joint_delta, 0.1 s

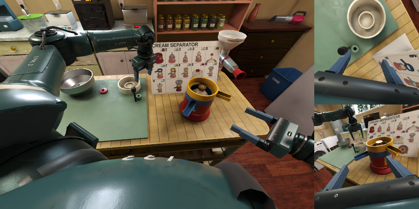R joints 76 65 -102 115 10 20 -121, 443 -93 196, 31 93 -17, 95 -32 0, 99. L joints 91 55 -95 85 -100 90 106, 524 379 157, 5 19 -98, 97 -24 0, 80. Torso joints 441. Base. Head 31 48. Camera 97 40 527, 58 34 -74, 51 -86 0

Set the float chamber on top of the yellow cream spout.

L486531494459473468415500 E500500
